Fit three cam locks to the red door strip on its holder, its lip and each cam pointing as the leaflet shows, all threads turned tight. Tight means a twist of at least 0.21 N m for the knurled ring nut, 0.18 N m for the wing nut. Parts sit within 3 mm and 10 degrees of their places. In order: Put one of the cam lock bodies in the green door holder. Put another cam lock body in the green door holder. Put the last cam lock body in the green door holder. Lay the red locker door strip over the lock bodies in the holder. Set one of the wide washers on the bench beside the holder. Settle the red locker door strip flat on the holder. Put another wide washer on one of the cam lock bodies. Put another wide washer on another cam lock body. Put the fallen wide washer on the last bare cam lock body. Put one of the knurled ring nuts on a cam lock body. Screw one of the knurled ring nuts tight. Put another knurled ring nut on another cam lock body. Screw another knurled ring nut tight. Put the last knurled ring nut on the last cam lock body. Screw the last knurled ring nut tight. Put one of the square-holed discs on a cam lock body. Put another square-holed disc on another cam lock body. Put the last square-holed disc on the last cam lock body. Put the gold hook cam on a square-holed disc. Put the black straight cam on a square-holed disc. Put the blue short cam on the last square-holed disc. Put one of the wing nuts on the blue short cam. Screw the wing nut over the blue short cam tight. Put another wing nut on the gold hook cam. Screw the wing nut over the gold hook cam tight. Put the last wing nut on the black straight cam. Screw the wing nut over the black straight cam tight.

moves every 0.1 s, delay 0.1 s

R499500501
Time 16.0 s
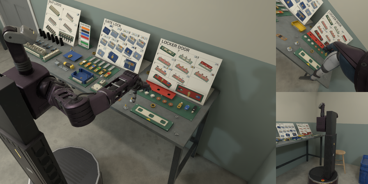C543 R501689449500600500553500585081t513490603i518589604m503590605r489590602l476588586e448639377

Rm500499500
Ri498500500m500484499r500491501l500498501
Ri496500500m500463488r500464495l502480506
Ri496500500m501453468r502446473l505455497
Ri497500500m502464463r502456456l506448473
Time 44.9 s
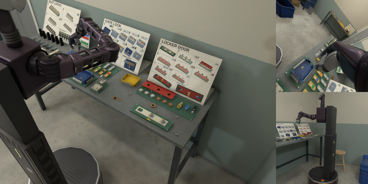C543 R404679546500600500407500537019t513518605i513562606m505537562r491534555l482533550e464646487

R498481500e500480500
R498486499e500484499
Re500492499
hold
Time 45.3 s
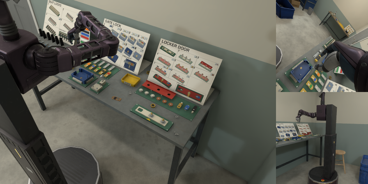C543 R404672546500600500407500537019t513518605i513562606m505537562r491534555l482533550e464639486

hold
hold
hold
B501501500
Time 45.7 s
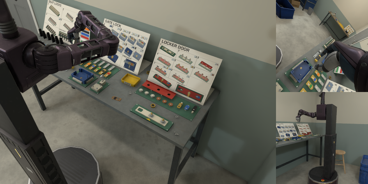C543 R404672546500600500407500537019t513518605i513562606m505537562r491534555l482533550e464640486

B503506499
B507514498
B512523498
B517531497
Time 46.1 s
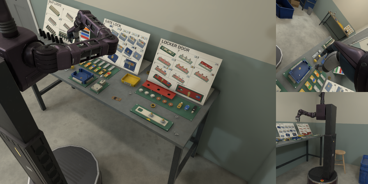C543 R402672550500600501407500537019t513518605i513562606m505537562r491534555l482533550e461640492

B521538496
R499500502 B524544495
B528550494
B530554494
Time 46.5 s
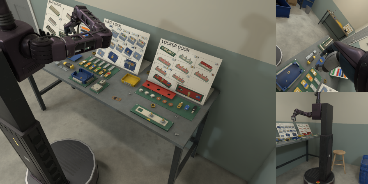C543 R393672569500600501408500539019t513518605i513562606m505537562r491534555l482533550e451640509

B531557494
B533560493
B534561493
B534561493
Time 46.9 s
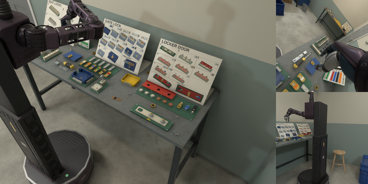C543 R381672594500600500409500541019t513518605i513562606m505537562r491534555l482533550e439640532

B533560493
B531557494
B529553495
B527549495
